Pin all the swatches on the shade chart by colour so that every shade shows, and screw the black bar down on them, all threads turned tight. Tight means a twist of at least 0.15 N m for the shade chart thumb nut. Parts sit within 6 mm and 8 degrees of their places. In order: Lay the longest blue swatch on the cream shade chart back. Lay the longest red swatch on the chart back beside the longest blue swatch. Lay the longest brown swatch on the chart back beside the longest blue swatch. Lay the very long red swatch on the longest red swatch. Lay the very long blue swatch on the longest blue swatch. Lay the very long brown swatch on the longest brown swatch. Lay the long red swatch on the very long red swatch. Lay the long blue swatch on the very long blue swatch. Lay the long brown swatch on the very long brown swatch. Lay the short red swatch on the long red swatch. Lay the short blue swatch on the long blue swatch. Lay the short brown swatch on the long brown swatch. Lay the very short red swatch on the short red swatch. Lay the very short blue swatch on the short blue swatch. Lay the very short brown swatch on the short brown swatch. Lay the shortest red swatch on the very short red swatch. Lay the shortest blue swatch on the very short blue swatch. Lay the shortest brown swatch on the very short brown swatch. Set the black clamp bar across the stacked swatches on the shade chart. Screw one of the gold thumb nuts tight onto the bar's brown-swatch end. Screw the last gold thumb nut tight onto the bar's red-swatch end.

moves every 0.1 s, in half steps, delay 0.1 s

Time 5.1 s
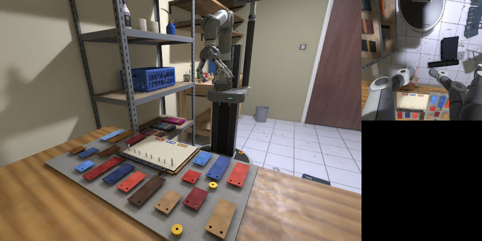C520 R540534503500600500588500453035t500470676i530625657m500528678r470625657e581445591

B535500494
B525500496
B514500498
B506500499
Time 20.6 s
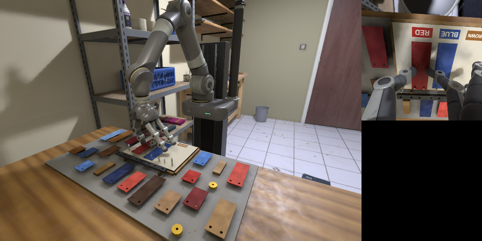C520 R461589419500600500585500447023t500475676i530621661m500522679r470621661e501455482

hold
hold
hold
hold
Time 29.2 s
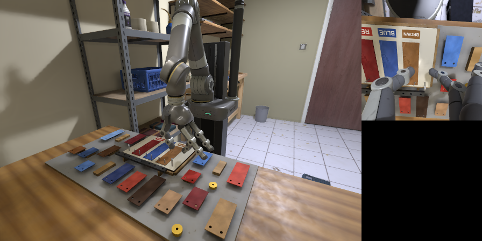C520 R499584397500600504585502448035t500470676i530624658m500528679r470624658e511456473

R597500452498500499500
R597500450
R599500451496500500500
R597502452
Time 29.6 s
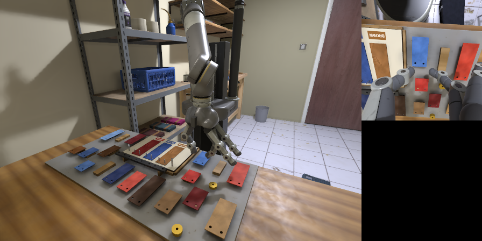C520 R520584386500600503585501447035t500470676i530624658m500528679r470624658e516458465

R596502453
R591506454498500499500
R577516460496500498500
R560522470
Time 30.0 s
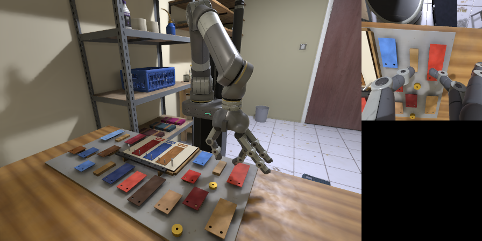C520 R541585376500600502585501447035t500470676i530624658m500528679r470624658e523463456

R531524485
R509524495
R499516502
hold
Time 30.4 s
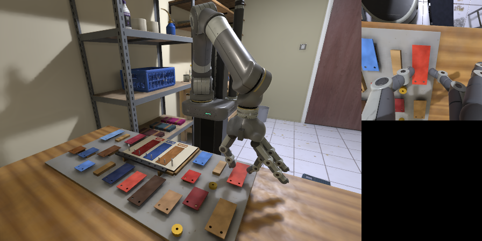C520 R550590372500600501585500447035t500470676i530624658m500528679r470624658e526467451

hold
R498498499
R498500499
R500506500
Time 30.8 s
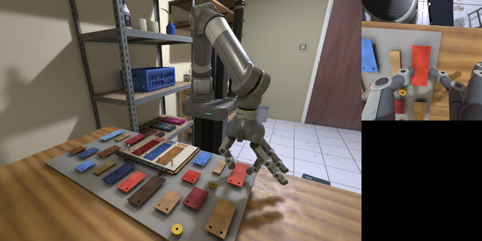C520 R549590372500600500585500447035t500470676i530624658m500528679r470624658e526467451

R500512500t500505500m500495500
R500512500t500506500m500494500
R500508500m500494500
R500504500t500506500m500494500
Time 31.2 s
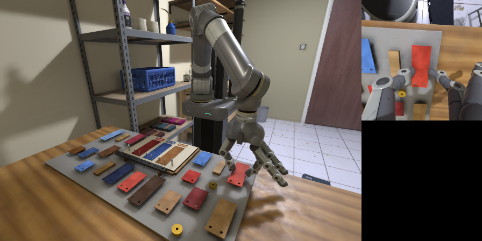C520 R549592372500600500585500447029t500473676i530624658m500525679r470624658e525468450

Rt500506500m500494500
Rt500501500m500493500
Rt500501499m500497498
R499496502t500501499i500499500m500497498r500499500
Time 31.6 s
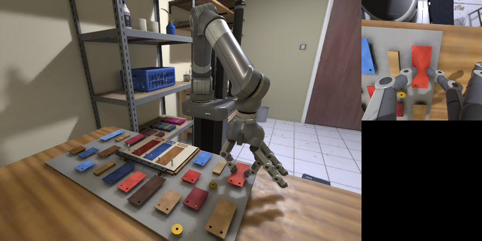C520 R549593372500600500585500447021t500477677i530624658m500521680r470624658e525468450

R499490502i500499501r500499501
R497476501
R492460503
R466450517
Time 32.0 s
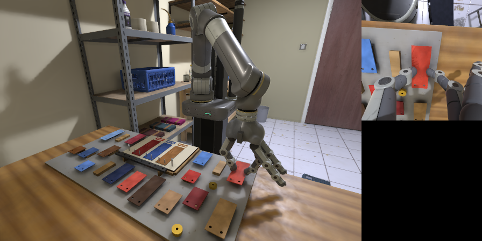C520 R549591372500600500585500447022t500476676i530621660m500521679r470621660e525467451

R439450532
R419464542
R409484546
R405496549503500499500
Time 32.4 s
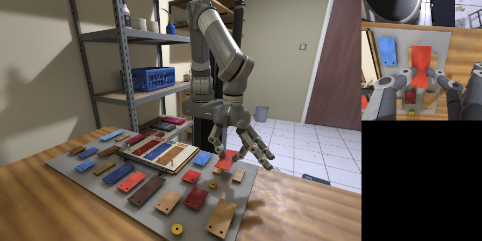C520 R537581378500600500585499447022t500476676i530623659m500521679r470623659e522460461

R403498548
R403500548
R405500549504500502500
R404500551
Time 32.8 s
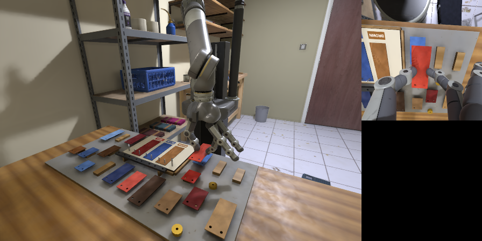C520 R516580388501600500585499447022t500476676i530623659m500521679r470623659e516456470

R403500548
R403500548503502499500
R405500549
R405500549
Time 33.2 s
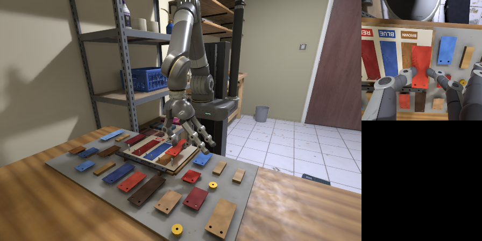C520 R495580399501600502585500447022t500476676i530623659m500521679r470623659e511454477

R405500549
R406502547502500501500
R409504546
R422508542503500499500
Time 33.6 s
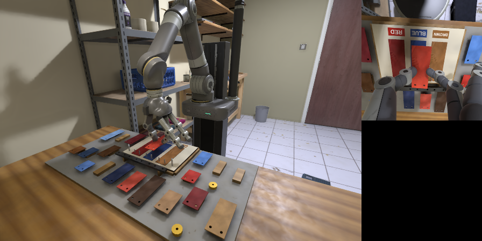C520 R474580410502600502585500447022t500476676i530623659m500521679r470623659e506453482

R439512532
R463516518
R483518508
R497512503
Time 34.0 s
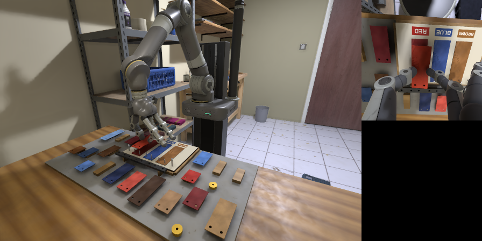C520 R461583417503600503585499447022t500476676i530623659m500521679r470623659e501455482

hold
hold
hold
hold
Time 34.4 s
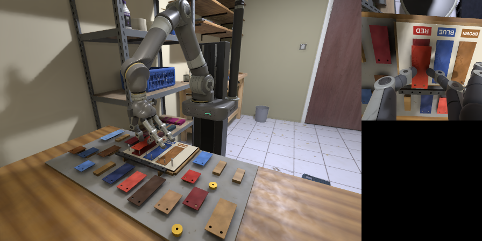C520 R460584418502600504585500447022t500476676i530623659m500521679r470623659e500455482

R500504500
R500510500
R500510500500498500500
R500510500
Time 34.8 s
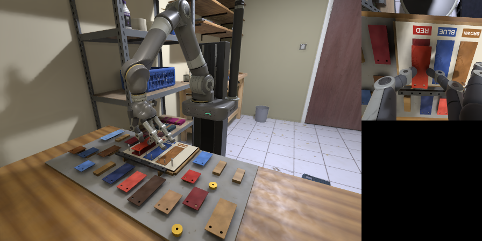C520 R460586418502600504585500447022t500476676i530623659m500521679r470623659e500456481

R500512500
R500516500
R500516500
R500516500
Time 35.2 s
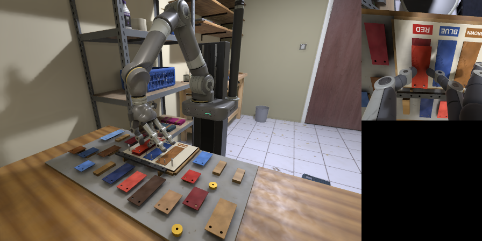C520 R460589418502600504585500448022t500476676i530623659m500521679r470623659e499456480

Re503502493
hold
hold
R499500502
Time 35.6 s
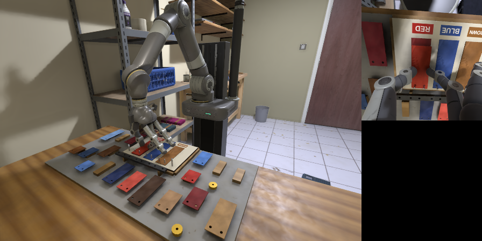C520 R460590417502600504585500448022t500476676i530623659m500521679r470623659e499457479

hold
hold
Ri500499500r500499500
R500498500t500500499i500500499m500499499r500500499
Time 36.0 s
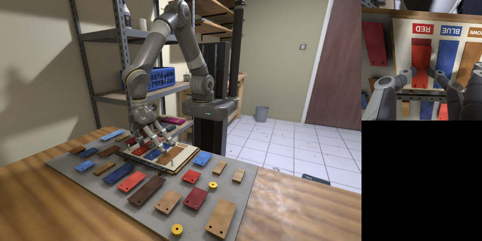C520 R460590418502600504585500448022t500476676i530623659m500521679r470623659e499457479

R500496500t500496499i500502498m500503499r500502498
R500490500t500494500i500504497m500506500r500504497
R497478503m500506500
R486468511
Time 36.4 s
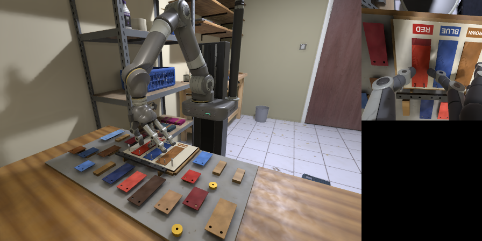C520 R460589418502600504585500448029t500472676i530625657m500525678r470625657e499457479

R459472532
R432482553499500502500t500499500
R418492566497502501500
R416498569
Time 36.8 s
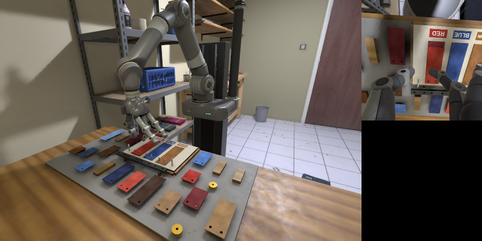C520 R449583426501600503585500448034t500470676i530625657m500528678r470625657e499455484

R414500569
R414500569499500502500
R414500569
R415500567499500502500
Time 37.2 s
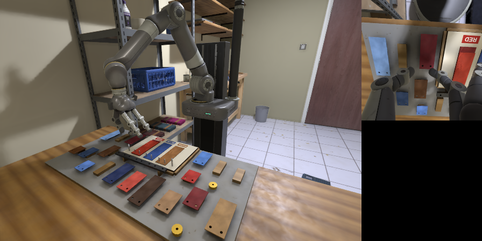C520 R430583441501600501585500447035t500470676i530625657m500528678r470625657e493456489

R415504567499500502500
R420508565
R434516554499500502500
R450524539
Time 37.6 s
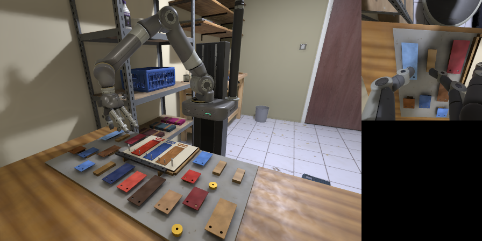C520 R412585455501600500585499447035t500470676i530625657m500528678r470625657e485459493

R473528521
R492526507
R500514500
hold
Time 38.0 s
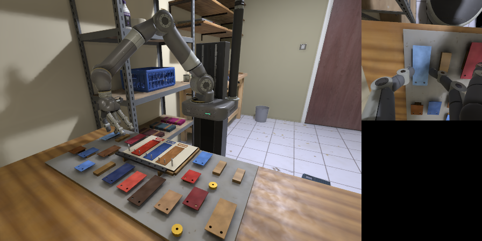C520 R407590459501600500585500447035t500470676i530625657m500528678r470625657e479463494

hold
R500506500
R500512500t500505500m500495500
R500514500
R500510500t500505500m500494500
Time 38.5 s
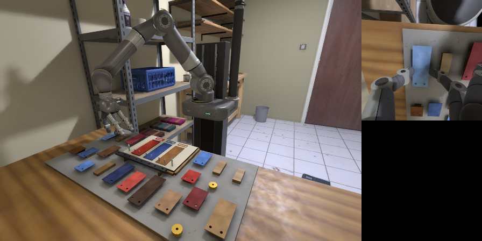C520 R407592459500600500585500447033t500470676i530625657m500527678r470625657e478463494

Rt500505500m500494500
Rt500505500m500494500
Rt500506500m500500499
Rt500503500
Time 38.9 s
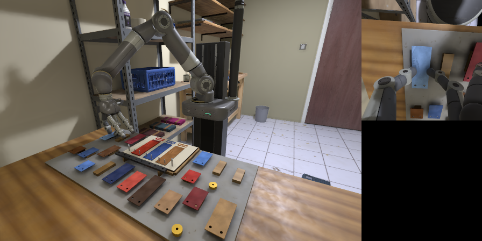C520 R407593459500600500585500447023t500476676i530625657m500522679r470625657e478464494

R501496498t500502499i500499501m500496499r500499501
R503490499t500501499i500498502r500498502
R503478499
R506464496
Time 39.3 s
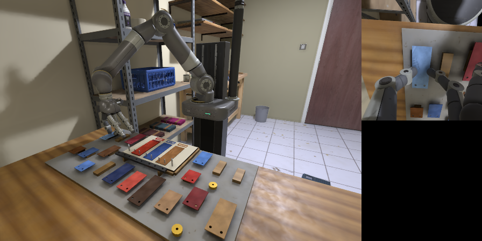C520 R407592459500600500585500447023t500477676i530624657m500522679r470624657e478463494

R526452481i500499501r500499501
R550450461
R568464447
R577482441
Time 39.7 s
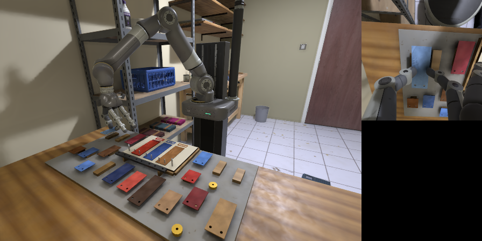C520 R413583455500600500585500447022t500476676i530623659m500521679r470623659e486459494

R581494438503500499500
R583498437
R581500438501500498500
R581500438
